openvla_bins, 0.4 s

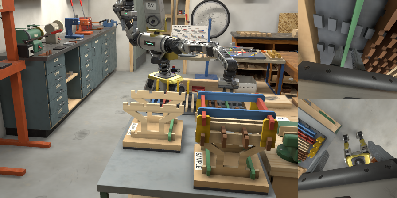R -132 -464 2151, -1 95 32, -68 -24 69, 110. L 457 -4 1886, 1 88 47, -99 -6 13, 25. Base. Camera 661, 1 -95 -32

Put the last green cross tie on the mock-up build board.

128 128 128 128 128 128 255 127 151 131 134 127 127 58 128 128 128
